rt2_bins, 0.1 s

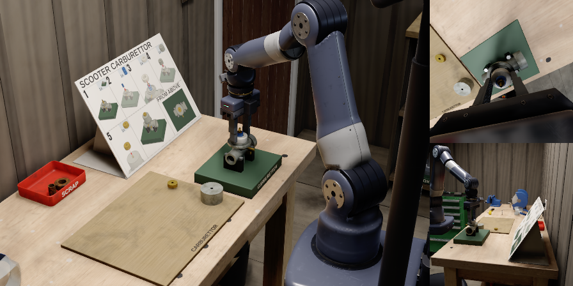R 418 -251 126, 0 1 -100, -35 -94 0, 42. Base. Camera -122 1259 1017, 33 -80 -50, -93 -38 0

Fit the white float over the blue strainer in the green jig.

0 128 128 128 128 128 128 130 128 128 128
